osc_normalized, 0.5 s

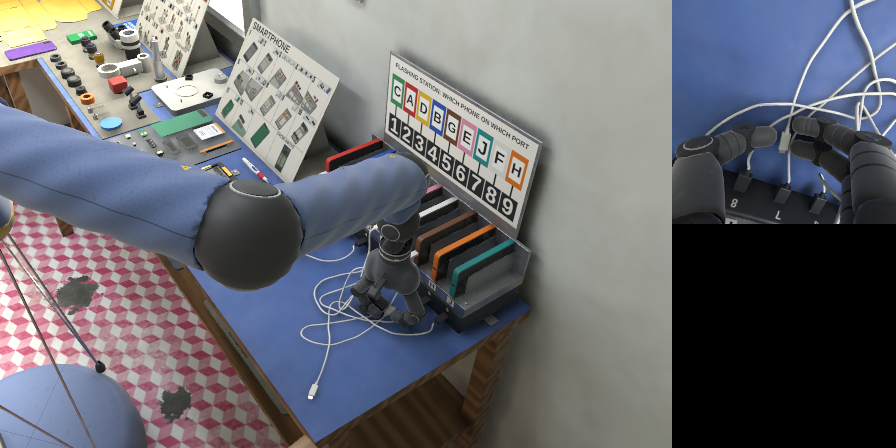R 710 -587 4, 2 3 -100, -32 95 2, 16, tips 0 -20 158, 15 19 160, -15 19 160. Base. Camera 107 -1206 1001, 45 60 -66, 81 -59 1

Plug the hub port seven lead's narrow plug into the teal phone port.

[0.002, -0.059, 0.004, 0.001, 0.003, -0.214, 0.79, 0.000, 0.000, 0.000, 0.000, 0.000, 0.000, 0.000, 0.000, 0.000, 0.000, 0.000, 0.000]
